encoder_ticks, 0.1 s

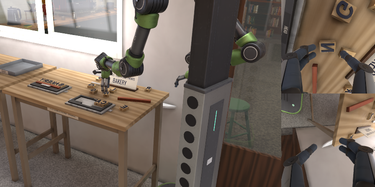R joints -8 -54 135 -13 -85 -11, 205 -236 106, 57 3 -82, 75 40 53, 57, tips 0 -38 145, 12 37 147, -12 36 147. L joints -13 18 70 33 -56 128, 610 41 55, 4 -6 -100, 59 -80 7, 63, tips 0 41 146, 12 -40 146, -12 -39 146. Torso joints 790. Base. Camera -823 1197 795, 64 -66 -39, -71 -70 3
1962,1434,3580,1901,1080,1928,57,0,-38,145,12,37,147,-12,36,147,1900,2251,2839,2424,1411,3510,63,0,41,146,12,-40,146,-12,-39,146,790,0,0,2048

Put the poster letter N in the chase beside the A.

1962,1434,3580,1901,1080,1928,57,0,-38,145,12,37,146,-12,36,147,1894,2247,2827,2398,1455,3559,63,0,40,145,12,-40,147,-12,-40,146,790,0,0,2048
